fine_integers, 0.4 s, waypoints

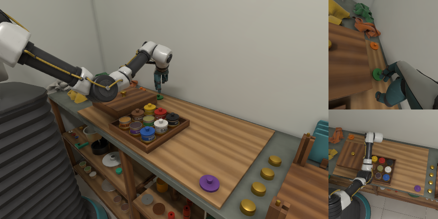R 596 -344 99, 0 1 -100, 81 59 0, 33, tips 15 23 125, 24 71 126, 6 71 126, -9 40 66, -21 39 60. Base. Camera -217 -825 456, 78 43 -45, 47 -88 -3
59572,-34410,9913,-14256,-27917,-52,3348,1467,2264,12468,2352,7101,12567,625,7124,12552,-943,4020,6550,-2141,3932,5951,0,0,0

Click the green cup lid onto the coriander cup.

65362,-30854,7381,-14798,-27725,-62,3379,1480,2273,12469,2348,7096,12569,622,7120,12556,-946,4038,6550,-2136,3957,5887,-4,-11,-1
